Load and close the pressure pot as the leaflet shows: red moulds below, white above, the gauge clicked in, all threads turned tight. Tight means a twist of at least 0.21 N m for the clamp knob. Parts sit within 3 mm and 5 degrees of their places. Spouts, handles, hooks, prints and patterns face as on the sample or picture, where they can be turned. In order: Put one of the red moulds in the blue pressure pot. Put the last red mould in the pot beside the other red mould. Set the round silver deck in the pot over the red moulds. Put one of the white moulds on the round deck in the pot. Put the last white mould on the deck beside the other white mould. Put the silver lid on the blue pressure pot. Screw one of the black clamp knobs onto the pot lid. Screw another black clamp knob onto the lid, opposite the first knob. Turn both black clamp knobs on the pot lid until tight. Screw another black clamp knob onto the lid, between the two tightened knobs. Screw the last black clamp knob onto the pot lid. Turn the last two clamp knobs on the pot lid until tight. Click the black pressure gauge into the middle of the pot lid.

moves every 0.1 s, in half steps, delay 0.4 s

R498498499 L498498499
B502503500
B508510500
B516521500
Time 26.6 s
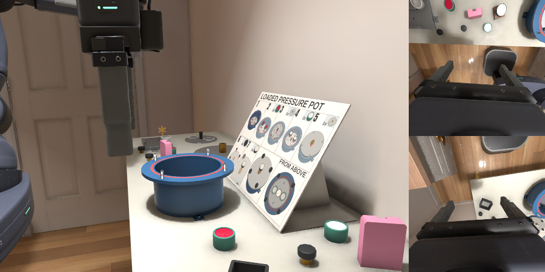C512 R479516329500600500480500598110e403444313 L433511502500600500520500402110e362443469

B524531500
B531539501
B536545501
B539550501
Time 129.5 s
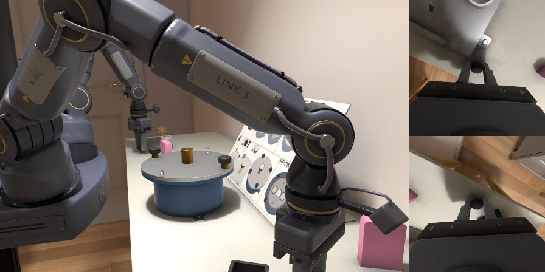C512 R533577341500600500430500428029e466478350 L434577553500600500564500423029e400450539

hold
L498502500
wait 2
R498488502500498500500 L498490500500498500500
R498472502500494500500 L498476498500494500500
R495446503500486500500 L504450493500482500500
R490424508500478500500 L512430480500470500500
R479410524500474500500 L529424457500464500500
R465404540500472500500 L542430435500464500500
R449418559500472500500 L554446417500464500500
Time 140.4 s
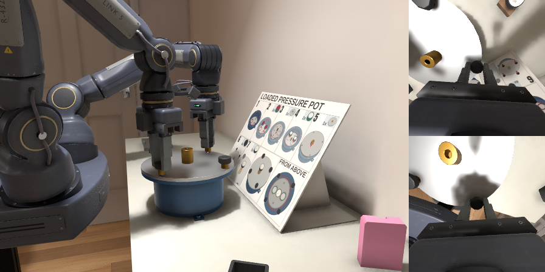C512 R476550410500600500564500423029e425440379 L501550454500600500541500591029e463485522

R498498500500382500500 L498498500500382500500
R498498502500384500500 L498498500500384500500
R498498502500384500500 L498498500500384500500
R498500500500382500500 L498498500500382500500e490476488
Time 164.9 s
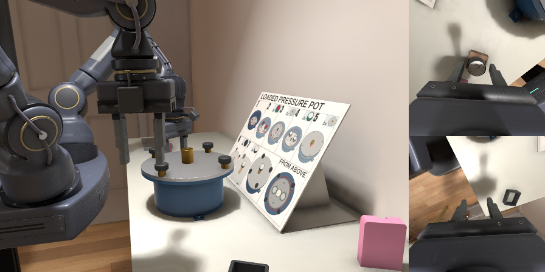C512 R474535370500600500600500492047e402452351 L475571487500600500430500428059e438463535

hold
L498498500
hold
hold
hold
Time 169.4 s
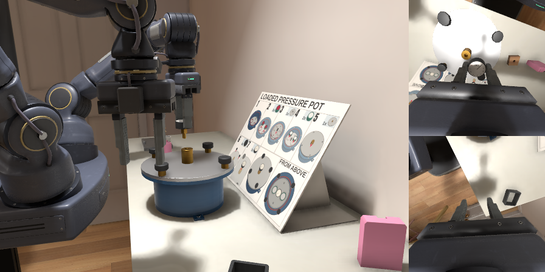C512 R474535370500600500600500492047e402452351 L487533439500600500459500591041e458472511

hold
hold
hold
hold
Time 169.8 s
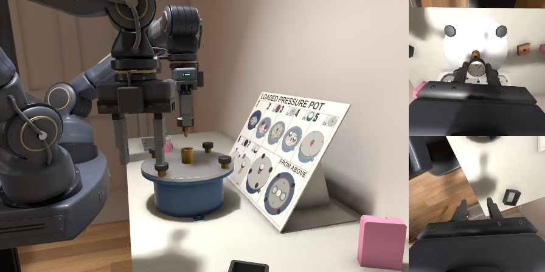C512 R474535370500600500600500492047e402452351 L488531432500600500485500599041e460474505

L496506501500502500500
L496516501
L498528502
L500534502e511518504
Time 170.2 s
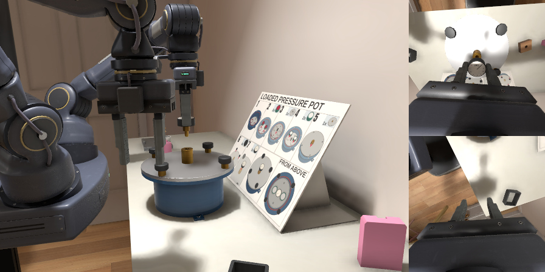C512 R474535370500600500600500492047e402452351 L488531431500600500488500599041e460474505

L498530502
L498522502
L498516500
L498516502
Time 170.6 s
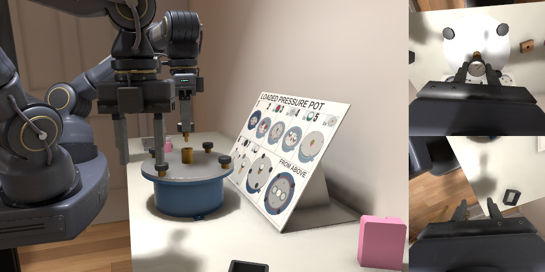C512 R474535370500600500600500492047e402452351 L488535431500600500489500599041e461475505

L498516502
L498514502
hold
hold
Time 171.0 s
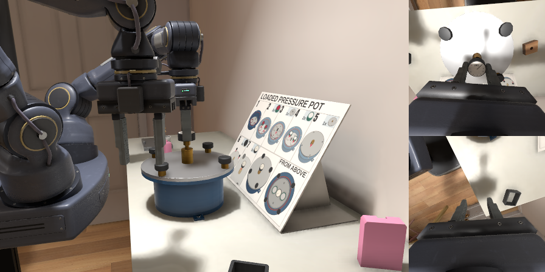C512 R474535370500600500600500492047e402452351 L488540431500600500489500599041e463478505

hold
L498512500
L498520500
L498526500
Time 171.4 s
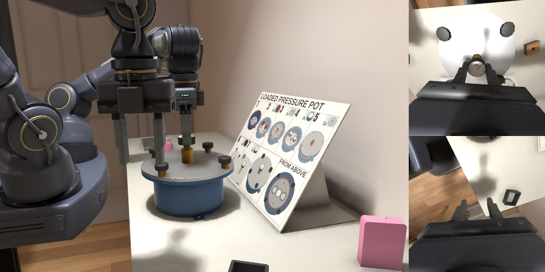C512 R474535370500600500600500492047e402452351 L488542432500600500489500599041e463479506

L498534500
hold
hold
hold
L498522500
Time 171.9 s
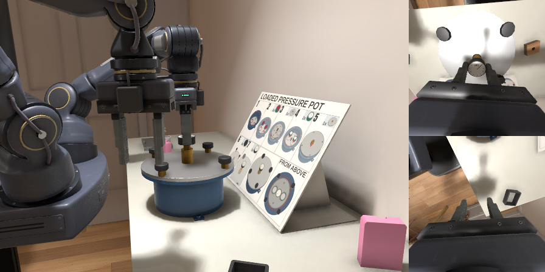C512 R474535370500600500600500492047e402451351 L488542432501600500489500599041e463479505

L498510500
L498502500
L498494500
L498492500
hold
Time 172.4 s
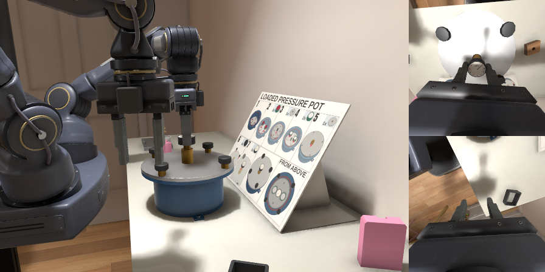C512 R474536370500600500600500492047e402451351 L488542432501600500489500599041e463479505

hold
L498492500500500500518
hold
hold
hold
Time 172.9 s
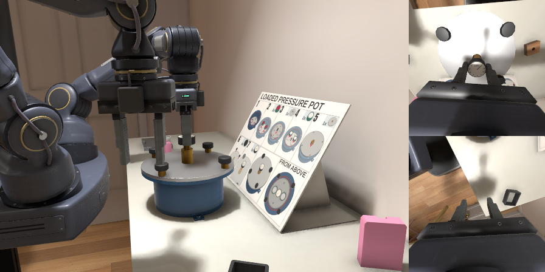C512 R474535370500600500600500492047e402452351 L488542432500600500489500599041e463478505

hold
hold
hold
hold
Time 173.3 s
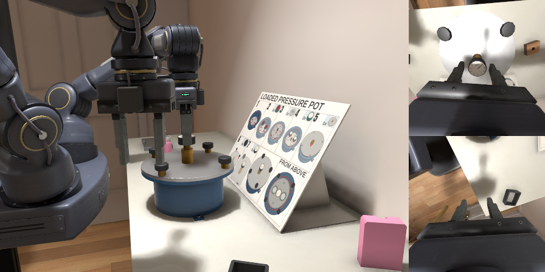C512 R474535369500600500600500492047e402452351 L488541431500600500489500599059e463478505

L498490502500500500531
L497476504
L495452505e491488504
L491434512e486480509
L482426537e473468531
L471428563e462462557
L460440586e451464578
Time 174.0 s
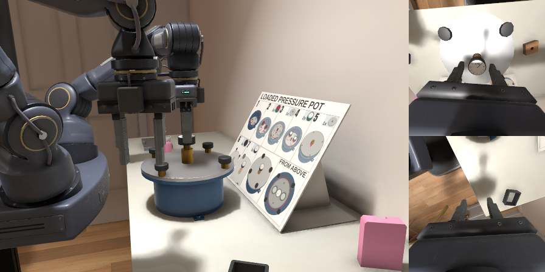C512 R474535370500600500600500492047e402452351 L488539431500600500489500599059e462477505

L459454591e446470581
L462468584e448476575
L465476570
L473484552
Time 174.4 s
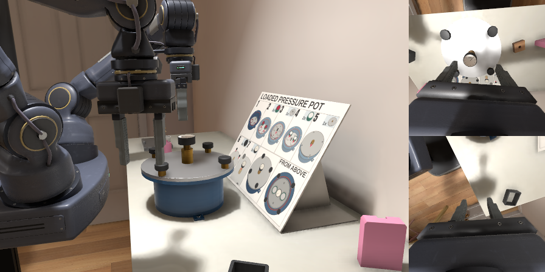C512 R474535370500600500600500492047e402452351 L485525438500600500489500599090e457471512

L483490531
L493496515
L496498507500500500500
hold
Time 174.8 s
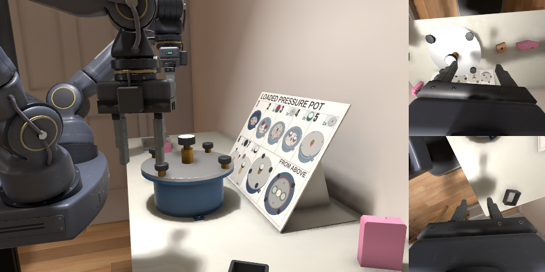C512 R474535370500600500600500492047e402451351 L478518455500600500489500599090e446466527

hold
hold
hold
hold
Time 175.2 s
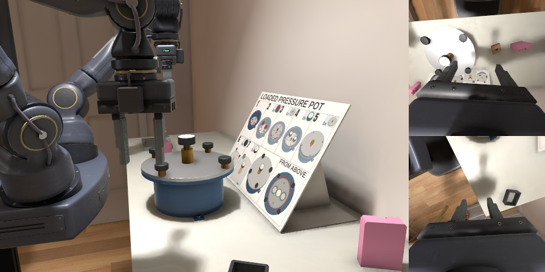C512 R474535370500600500600500492047e402451351 L476517460500600500489500599090e443464530

hold
hold
hold
hold
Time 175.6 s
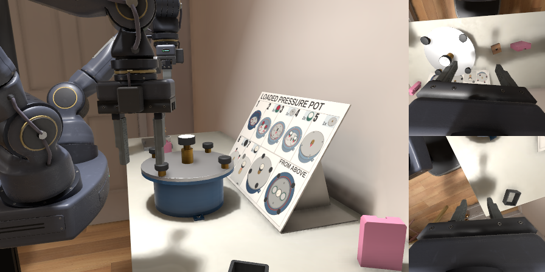C512 R474535370500600500600500492047e402451351 L476517460500600500489500599090e443464530

hold
hold
hold
hold
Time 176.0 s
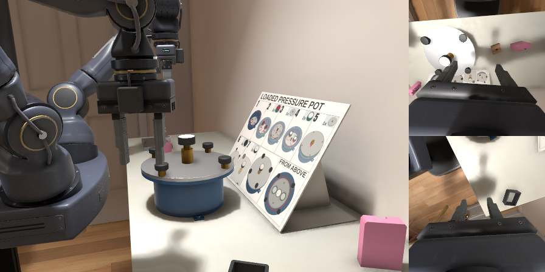C512 R474535370500600500600500492047e402451351 L476517460500600500489500599090e443464530

done
